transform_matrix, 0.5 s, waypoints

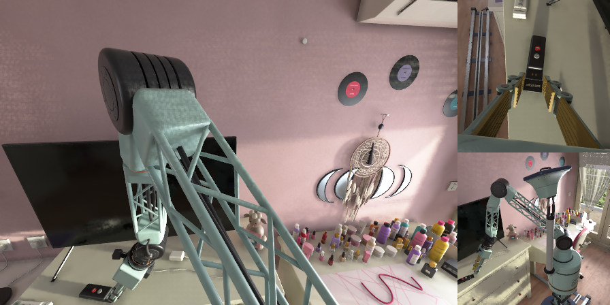R 490 656 253, 6 57 -82, 99 -10 0, 42. Base. Camera 73 212 978, 94 2 -34, 2 -100 0
matrix: 0.083 0.995 0.063 0.490 0.814 -0.105 0.572 0.656 0.575 0.004 -0.818 0.253; gripper: 0.042
base: 0.000 0.000 0.000

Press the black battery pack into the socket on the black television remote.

matrix: 0.092 0.994 0.068 0.494 0.816 -0.114 0.566 0.693 0.570 0.003 -0.821 0.245; gripper: 0.033
